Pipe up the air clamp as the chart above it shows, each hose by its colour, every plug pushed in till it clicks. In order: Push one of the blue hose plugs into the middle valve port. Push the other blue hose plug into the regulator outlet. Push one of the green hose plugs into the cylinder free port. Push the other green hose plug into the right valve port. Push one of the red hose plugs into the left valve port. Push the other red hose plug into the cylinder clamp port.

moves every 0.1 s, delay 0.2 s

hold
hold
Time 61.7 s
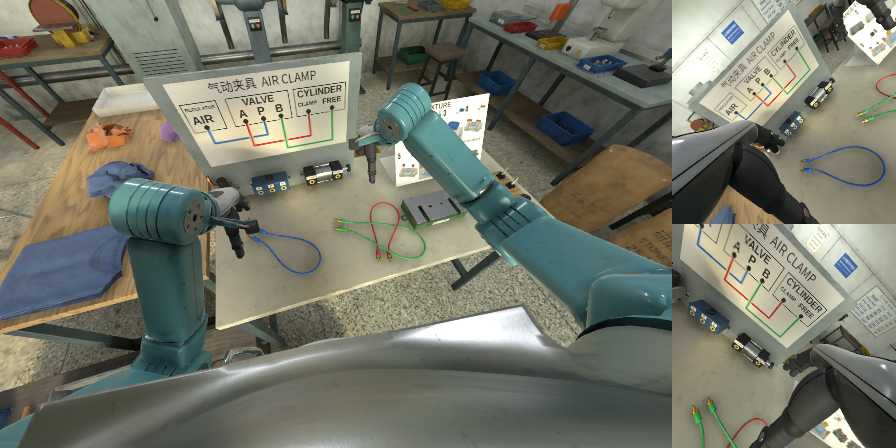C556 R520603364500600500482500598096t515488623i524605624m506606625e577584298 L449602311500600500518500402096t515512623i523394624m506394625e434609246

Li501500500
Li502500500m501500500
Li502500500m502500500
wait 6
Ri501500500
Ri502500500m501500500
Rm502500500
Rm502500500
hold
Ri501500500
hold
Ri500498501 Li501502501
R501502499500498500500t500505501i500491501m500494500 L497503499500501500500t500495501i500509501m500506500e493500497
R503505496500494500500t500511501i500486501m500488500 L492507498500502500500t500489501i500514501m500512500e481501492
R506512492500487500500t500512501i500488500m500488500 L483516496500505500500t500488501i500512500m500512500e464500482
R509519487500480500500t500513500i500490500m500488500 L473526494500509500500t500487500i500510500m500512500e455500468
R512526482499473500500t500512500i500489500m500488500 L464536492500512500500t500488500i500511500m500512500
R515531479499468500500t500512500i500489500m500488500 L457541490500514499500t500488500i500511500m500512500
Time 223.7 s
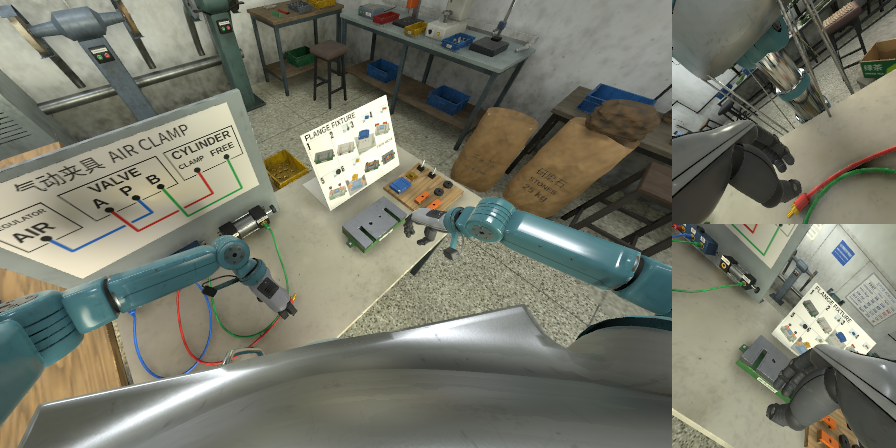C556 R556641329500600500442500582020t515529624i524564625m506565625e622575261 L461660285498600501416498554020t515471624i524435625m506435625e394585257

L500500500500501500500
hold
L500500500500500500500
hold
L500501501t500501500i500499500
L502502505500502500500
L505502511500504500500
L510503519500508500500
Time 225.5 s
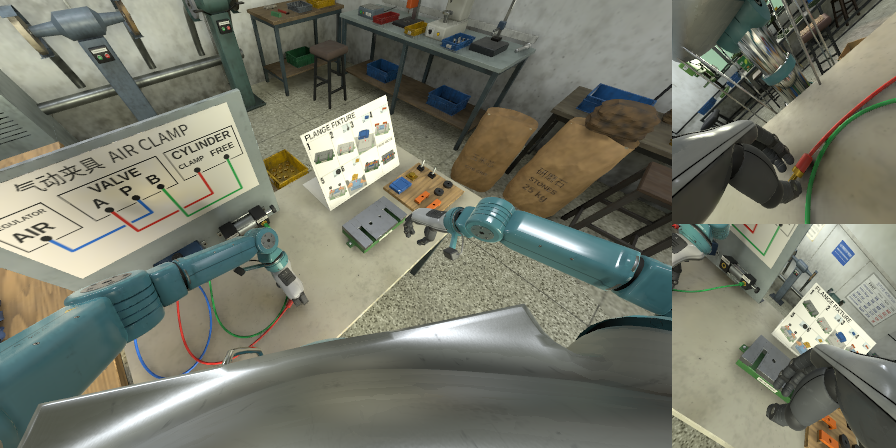C556 R556641329500600500442500582020t515529624i524564625m506565625e622575260 L467677297499600502427498568022t515472624i524434625m506435625e417592267

L492501486
L493501486t501496500i500502500m500502500
L493501486t501492498i500503499m500504499e488498494
L493501487t501488497i499505499m500506498e489498495
L493501490t501489497i499505499m500505498
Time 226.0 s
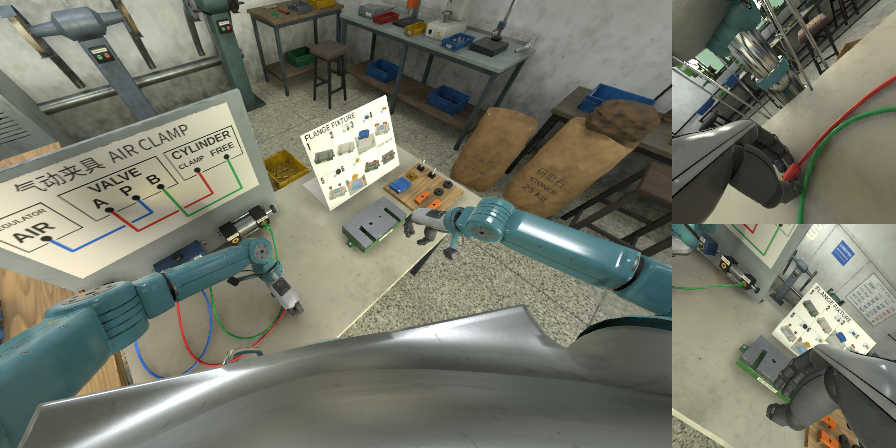C556 R556641329500600500442500582020t515529624i524564625m506565625e622575260 L463678290499600502427498568018t515470624i523436625m506436625e409592263

L496501494
hold
L500501499t500493498i500503499m499505498
hold
Lm500505499
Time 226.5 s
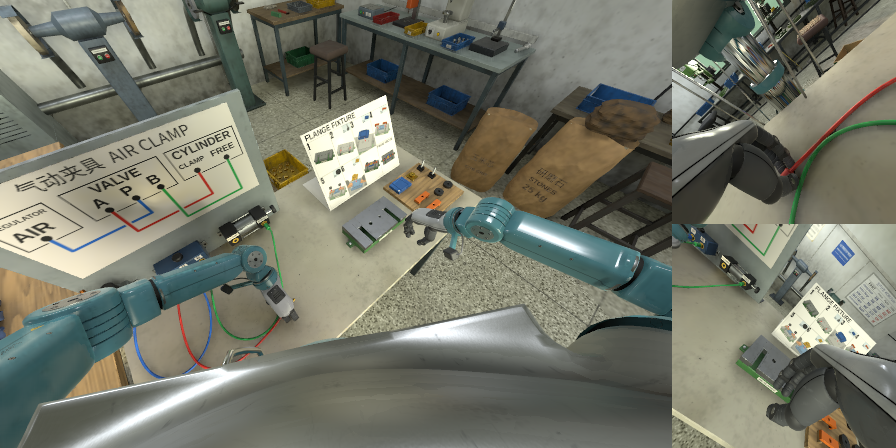C556 R556641329500600500442500582020t515529624i524564625m506565625e622575261 L461678287499600502427498568008t516463623i523440624m507439624e407592261

hold
hold
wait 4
Lt500494498i500502500
Lt500499500i500499501m500501500
Lt499506501i501495501m500496500
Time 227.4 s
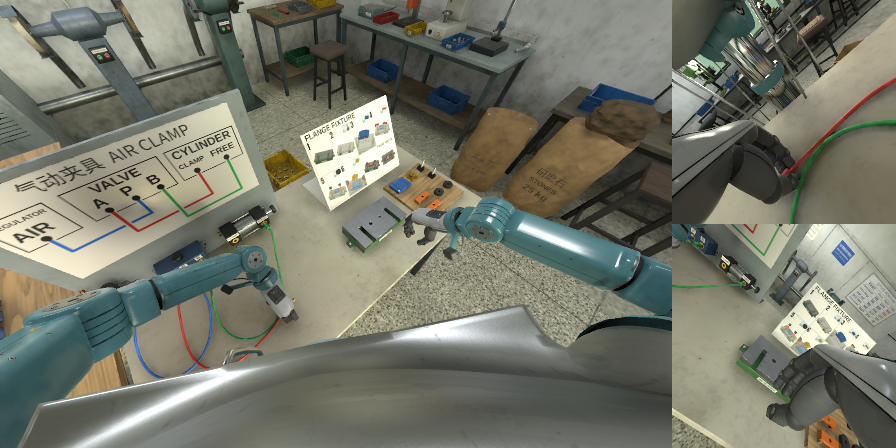C556 R556641329500600500442500582020t515529624i524564625m506565625e622575261 L461678287499600502427498568008t516463623i523441624m507440624e407592261

Lt499508502i501494501m500495501
L500501500t499508501i501493501m500495501
Lt500506501i501493501
L499501499500501501500i501496501m500498501
L496501496500502500500t500500501i500496501
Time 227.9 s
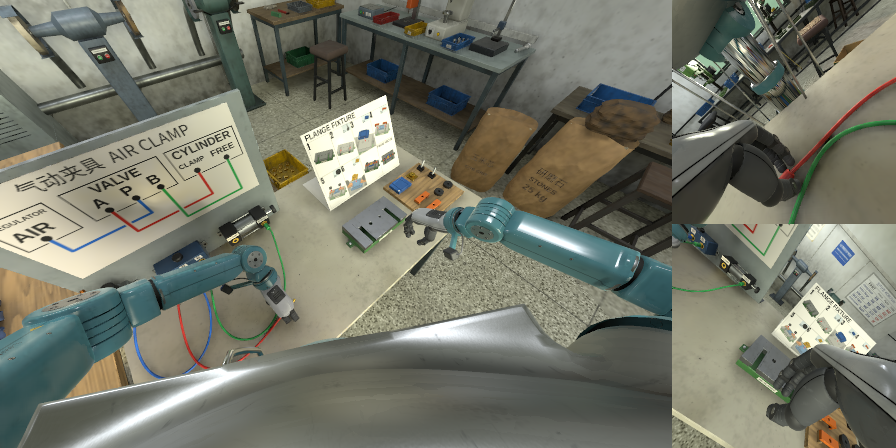C556 R556641329500600500442500582020t515529624i524564625m506565625e622575261 L461678287499600502427498568021t515472624i524436625m506436625e407592261

L494501493500502500500t500498500m500499501
L493501493500502500500i500498501
L494501494500502500500
Li501500501
L499501499m500501500
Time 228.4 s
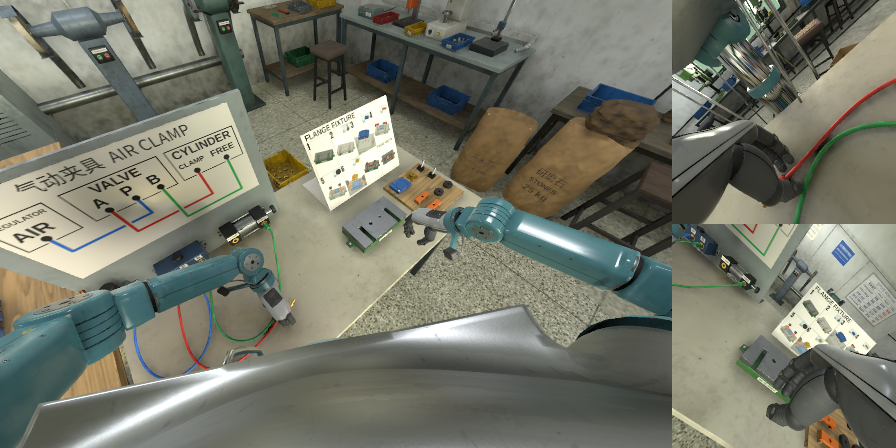C556 R556641329500600500442500582020t515529624i524564625m506565625e622575261 L459678284499600502429498571022t515471625i524434626m506435626e404592260

Li501501500
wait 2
L500502500i500501500
L501502499t500497500i499505500m500504500
Lt500494500i499507500m500506500
Li499507500m500506500
L499503501t500495500i500508499m500506499
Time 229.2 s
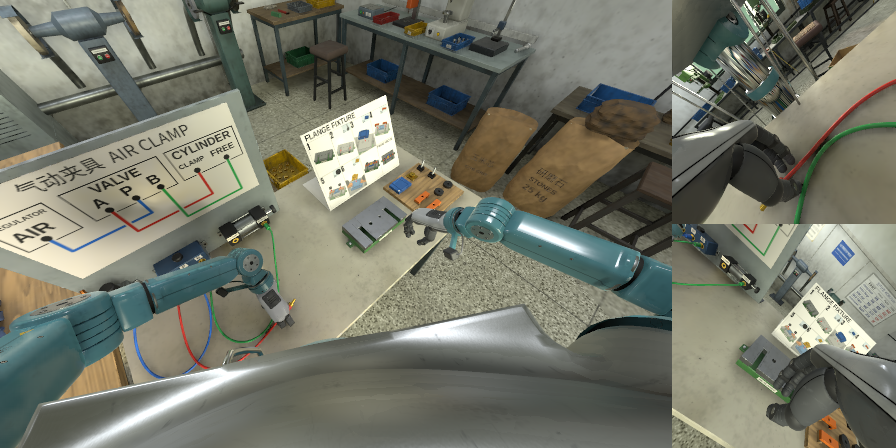C556 R556641329500600500442500582020t515529624i524564625m506565625e622575261 L459678283499600502429498571017t515469625i524437626m506438626e404592259

Lt500495500i500508499m500506499
Lt500495500i500507500m500506500
Lt500494499i500506499m500505500
Lt500493499i500508498m500506499
Lt500495499m500506499
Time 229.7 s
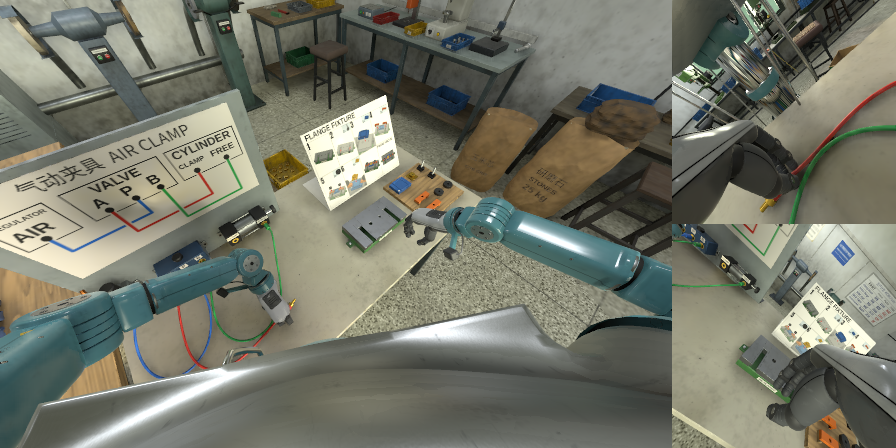C556 R556641329500600500442500582020t515529624i524564625m506565625e621575261 L459677283499600502429498571003t515464625i524446627m507446626e404592259

Li499502499m500504499
Lt500489497i497505498m499504498
Lt501484495i497507498m499506497
Lt501481494i497510497m499508496
hold
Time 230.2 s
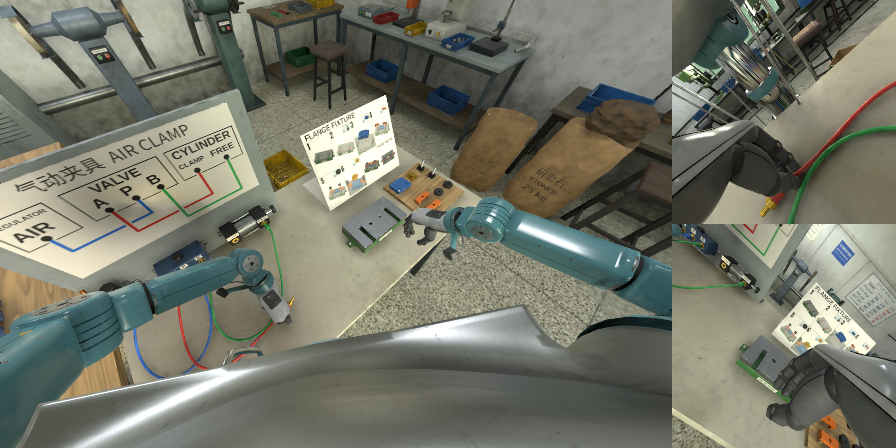C556 R556641329500600500442500582020t515529624i524564625m506565625e621575261 L459678284499600502429498571001t515464626i525448626m507448626e404592259

hold
Lt501481494
hold
hold
L499495500i497509497
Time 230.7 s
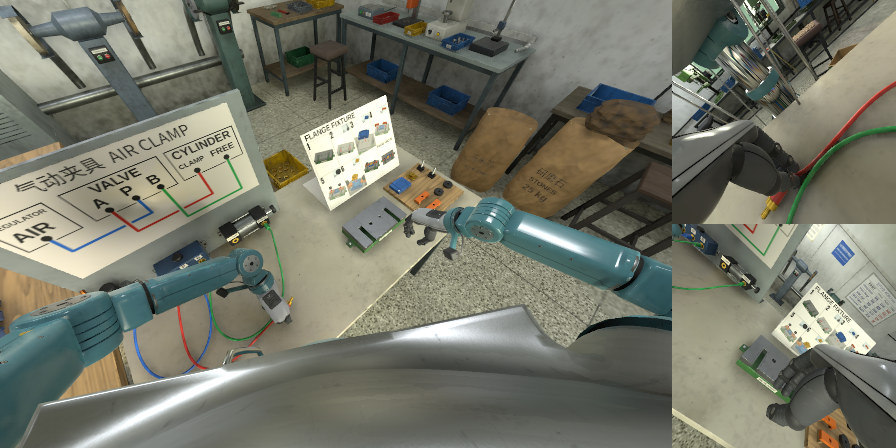C556 R556641329500600500442500582020t515529624i524564625m506565625e622575261 L459678284499600502429498571000t515463626i525450626m507449626e404592259

L499487501
L498477504500498500500
L495472507500495500500m498509496
L491470512501490499500
L487471519502485498500
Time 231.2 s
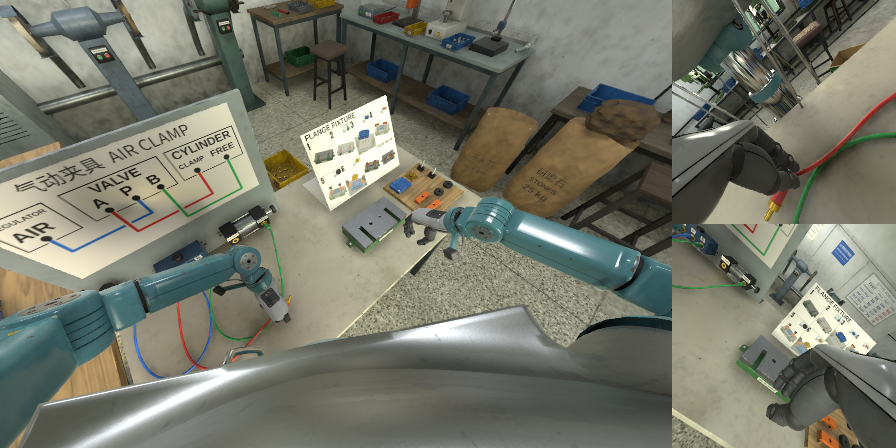C556 R556641329500600500442500582020t515529624i524564625m506565625e622575260 L458671284498600502428497569000t515463626i525450626m507448626e399588259

L481476526503477497500t502480494
L477483531503471496500e478487487
L475490533504468497500
L475493535505467498500
L476495534506467498500t502481493m500509495
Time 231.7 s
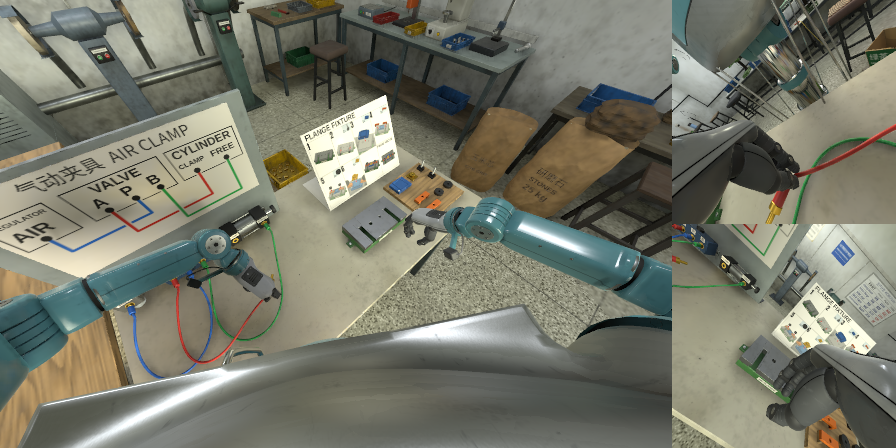C556 R556641329500600500442500582020t515529624i524564625m506565625e622575261 L449659297501600507407498537000t514463626i525450626m505449627e388582253

L476496534506468499500
L476501532505471499500
L476506532504477500500
L479513527503486500500
L484516521502494500500
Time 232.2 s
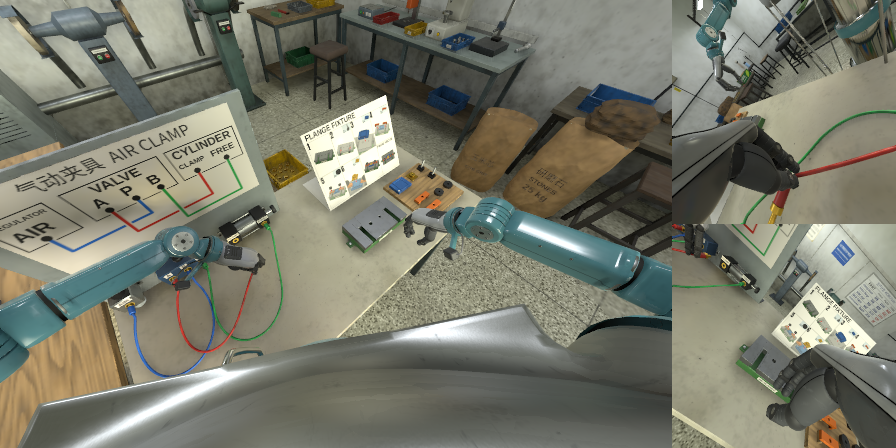C556 R556641329500600500442500582020t515529624i524564625m506565625e622575261 L436657315497599515402500482000t514463626i525450626m506449626e385581249

L488516514
L491512511
L495507506
hold
hold
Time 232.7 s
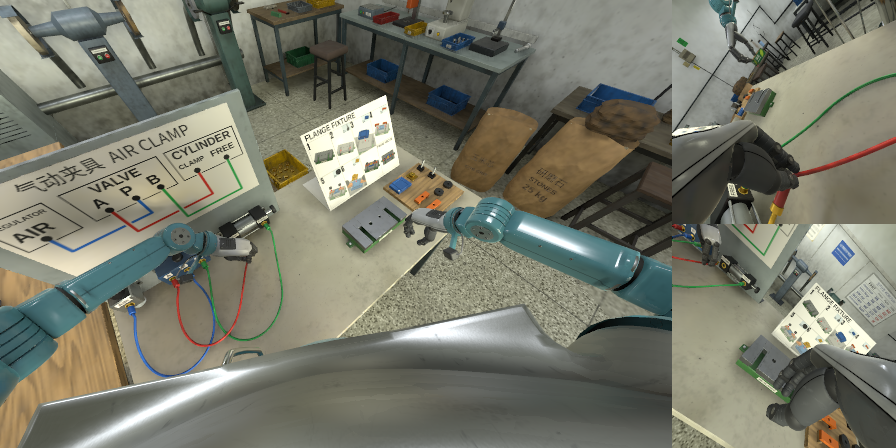C556 R556641329500600500442500582020t515529624i524564625m506565625e622575260 L429664324496599516404501473000t514463626i525450626m506449626e390585252

hold
hold
L497500503
L494501507
L493501510
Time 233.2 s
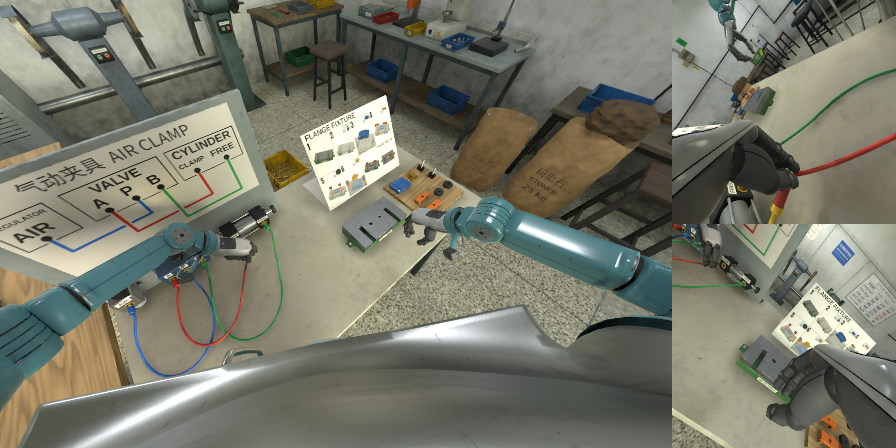C556 R556641329500600500442500582020t515529624i524564625m506565625e622575261 L428665325496599517404500473000t514463626i525450626m506449626e390585252

L494501510
L494500508
L495500506
hold
hold
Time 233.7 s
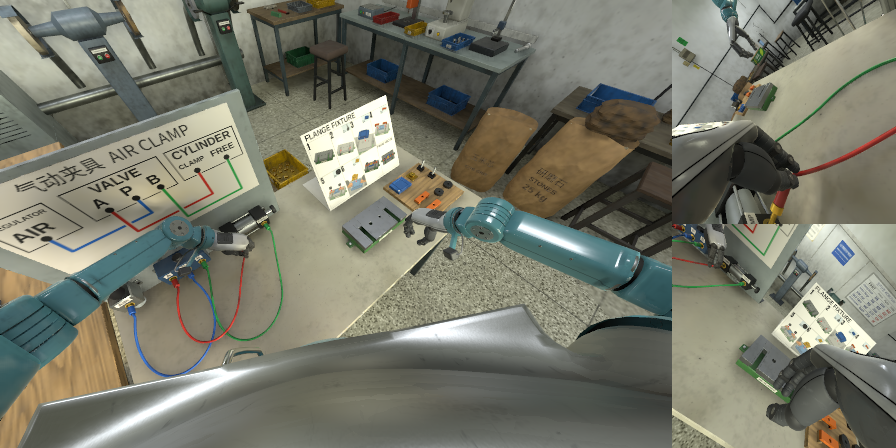C556 R556641329500600500442500582020t515529624i524564625m506565625e622575261 L425665329496599516404500473000t514462626i525450626m506449626e393585256

hold
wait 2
L501499498
L503500496
L502501498
L500502502
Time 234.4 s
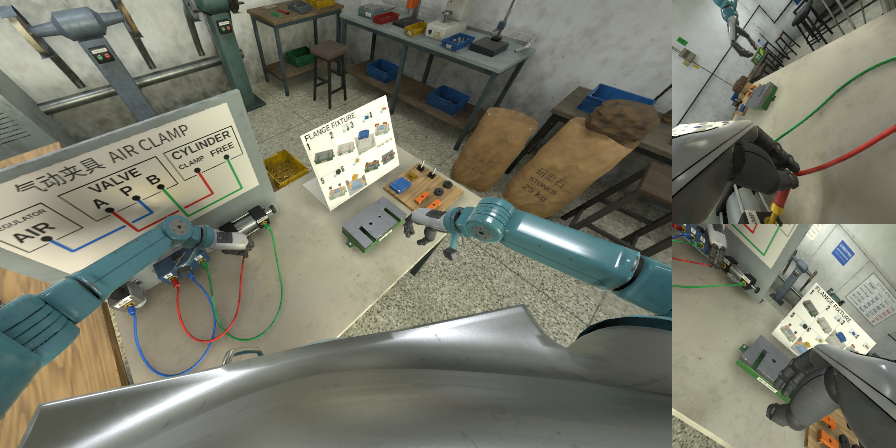C556 R556641329500600500442500582020t515529624i524564625m506565625e622575260 L425665329496598517404500473000t514462626i525450626m506449626e392585255

L498502505
L497501505
hold
hold
hold
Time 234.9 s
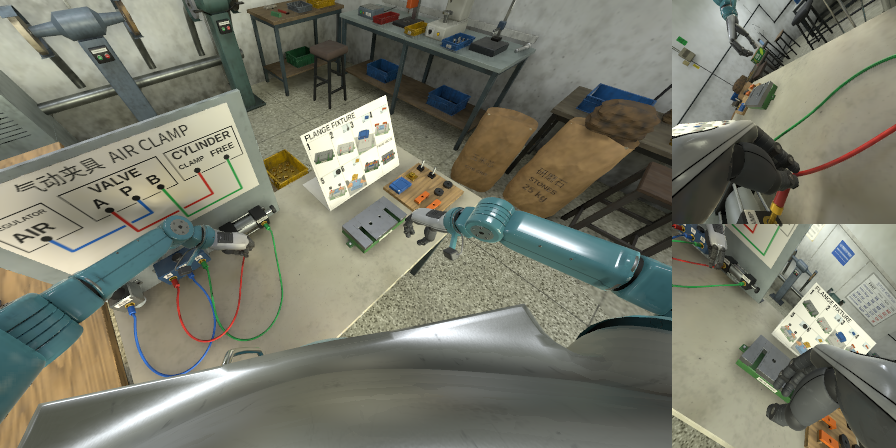C556 R556641329500600500442500582020t515529624i524564625m506565625e622575260 L425666330496599517404500473000t514462626i525450626m506449626e394585256

hold
hold
L496498503
L493497504
L491496506
L490497507
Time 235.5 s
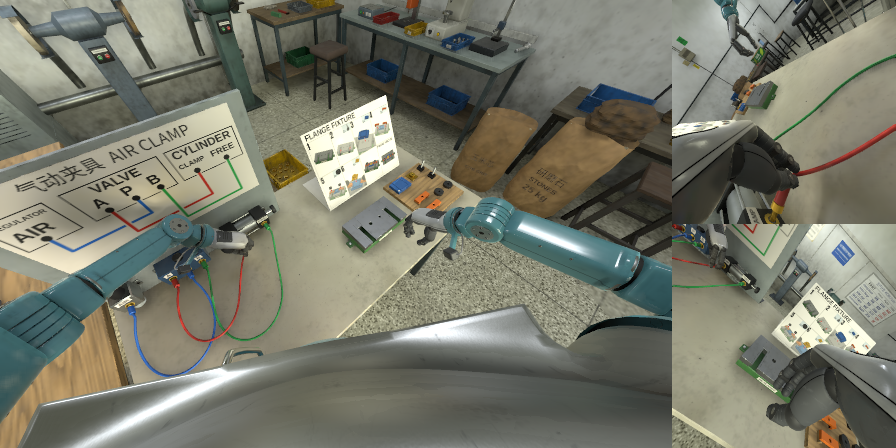C556 R556641329500600500442500582020t515529624i524564625m506565625e621575261 L424665330496599516404500473000t514462626i525450626m506448626e394585257

L490498509
L491499509
L490499510
L489498511
L489498511
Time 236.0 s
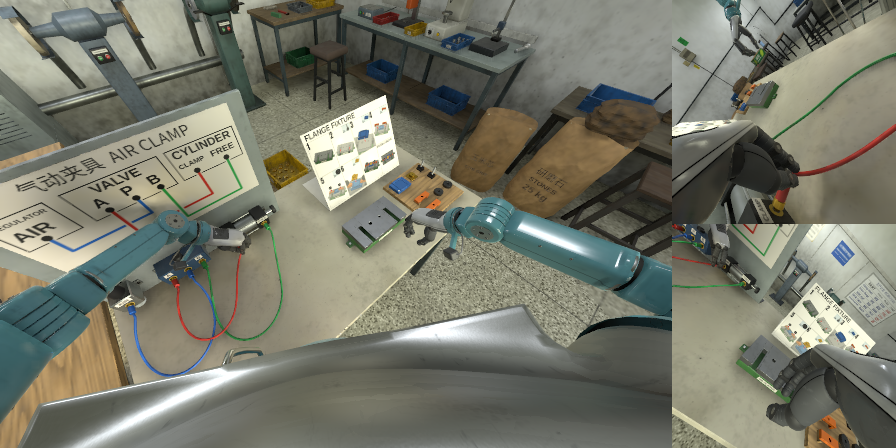C555 R556641329500600500442499582020t515529624i524564625m506565625e621576261 L422665332497599515403501474000t515461625i525450626m506446627e395585259

L488498510
L488498509
L488497508
L489498509
L491500510
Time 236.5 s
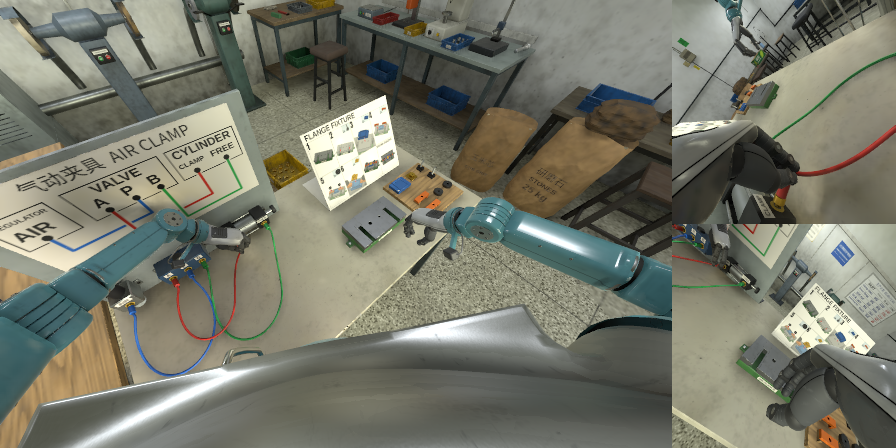C555 R556641329500600500442499582020t515529624i524564625m506565625e621576261 L421664332497599515403501475000t515458624i526449626m507443628e395585260

L493501511
L494501512
L494501512
L494501512
L493500510
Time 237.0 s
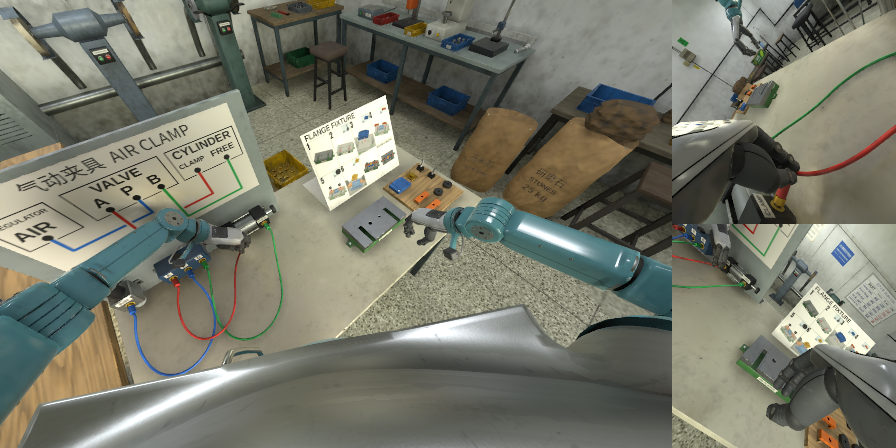C555 R556641329500600500442499582020t515529624i524564625m506565625e621576261 L421665333497599515403501474000t515458624i526449626m507444628e396585261

L492499509
L492499509
L492499509t501486495
hold
hold
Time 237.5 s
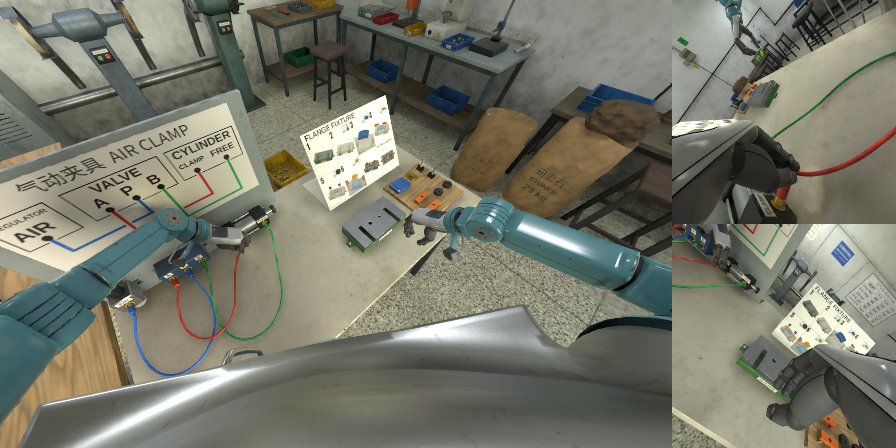C555 R556641329500600500442499582020t515529624i524564625m506565625e621576261 L421664333497599515403501474000t515457624i526449626m507444628e396585261

hold
L493499508
L492499508
L491498507
L490497507e496495502
L490498507
L490498507
L491499508
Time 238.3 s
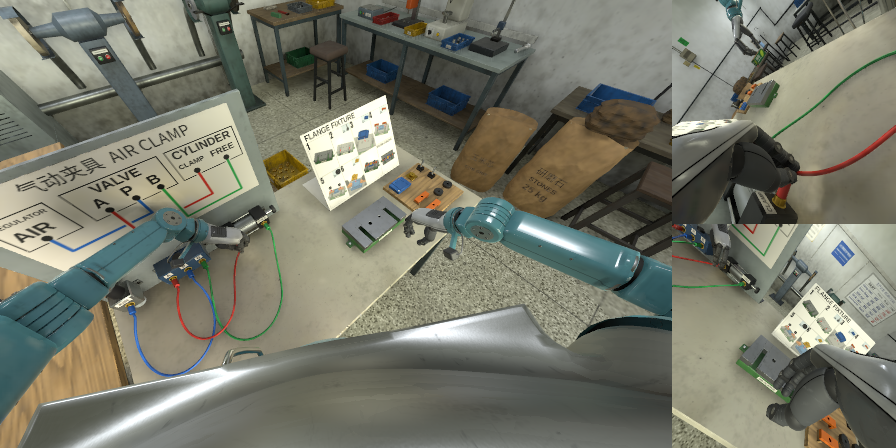C555 R556641329500600500442499582020t515529624i524564625m506565625e621575261 L420664333497599515403501474000t515457624i526449626m507443628e395584261

L493500509
L494501510
L495501510
L494500509
L493499508
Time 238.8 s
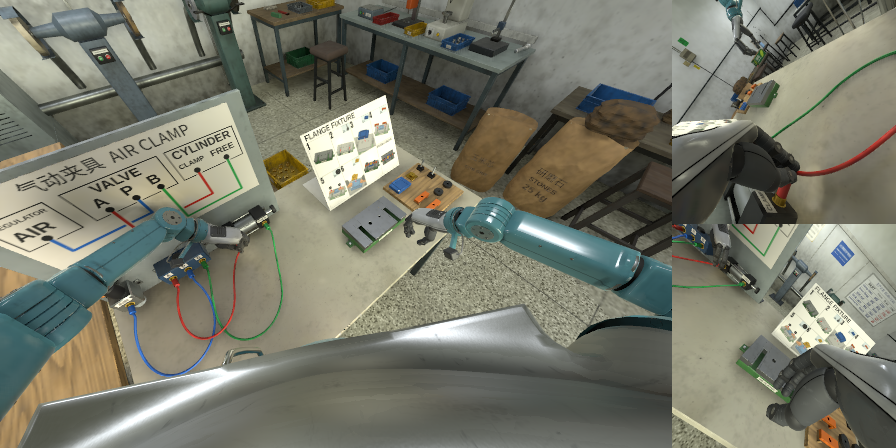C555 R556640329500600500442499582020t515529624i524564625m506565625e621575261 L420664333497599515403501474000t515457624i526449626m507443628e395584261

hold
hold
hold
L496499505
L499499501
L501500499
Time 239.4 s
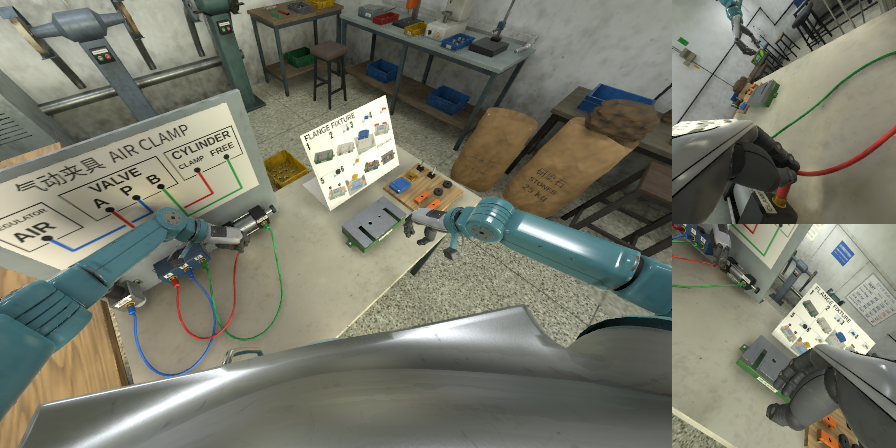C555 R556641329500600500442499582020t515529624i524564625m506565625e621575261 L420664333497599515403501474000t515457624i526449626m507443628e395584260

L502500498
L502499498t501493497i497505498m500508495
L502499498t501505499i498495500m500498497
L502499498t500512500i498489499m500491497
L502497499t501513500i500486500m500491498
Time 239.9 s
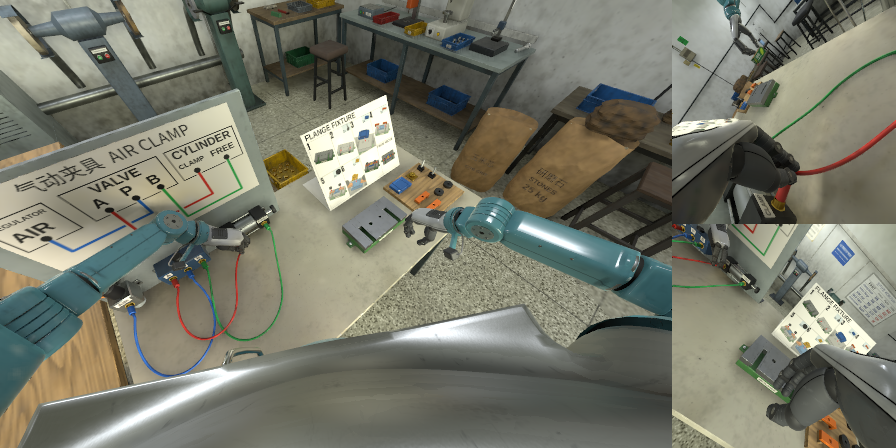C556 R556641329500600500442500582020t515529624i524564625m506565625e622575260 L421664332495599517404500473000t515458624i526448626m507445628e393584257

L500493499i499489500m500493500
L500488499t500504500i500496500
L504483495498500500500
L510479489497500499500
L515481482496500499500
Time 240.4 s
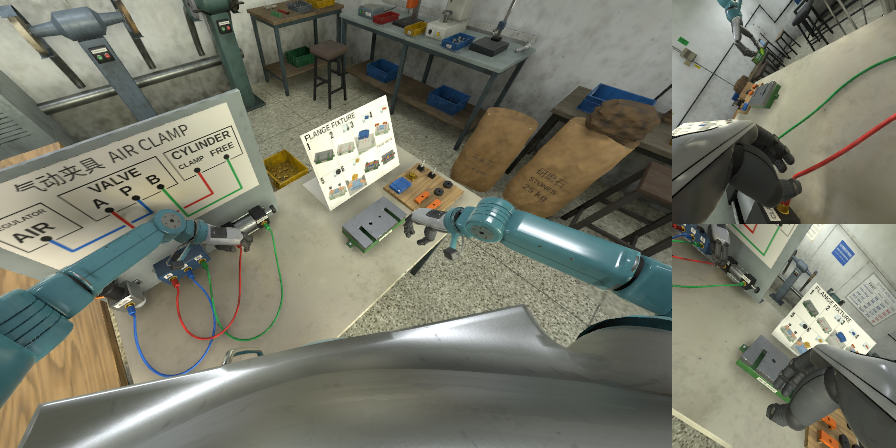C556 R556641329500600500442500582020t515529624i524564625m506565625e622575260 L422660331495599517404500473021t515471624i524435626m507436625e390582256

L520485476495500498500
L526486469495500498500e485490487
L532485463
L535483459498500499500
L537483457
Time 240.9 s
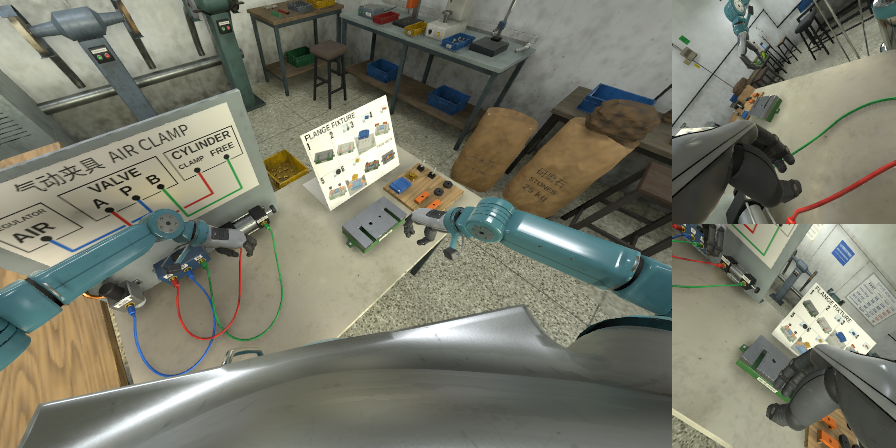C556 R556641329500600500442500582020t515529624i524564625m506565625e622575260 L433651318497600509404500473020t515471624i524435625m507436625e382576249

L538483456
L537483457
L533484461
L528487467
L520491477
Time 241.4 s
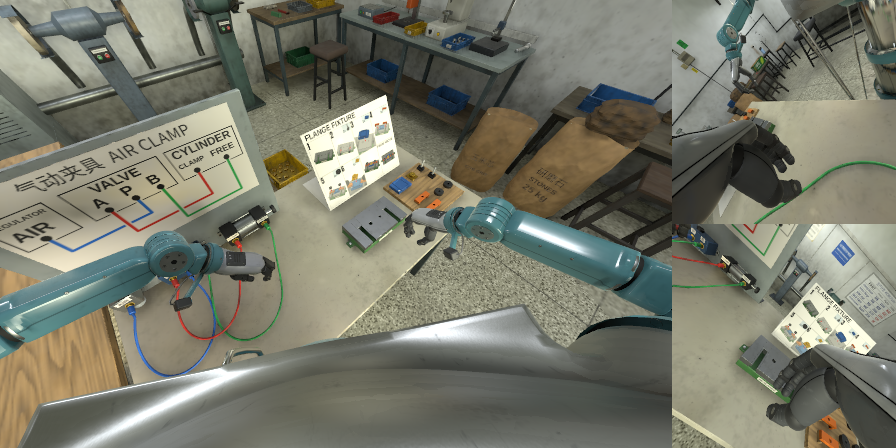C556 R556641329500600500442500582020t515529624i524564625m506565625e622575261 L452642296498600509404500473020t515471624i524435625m507436625e378575241

L513494486500500500500
L506497494
L502499498
hold
hold
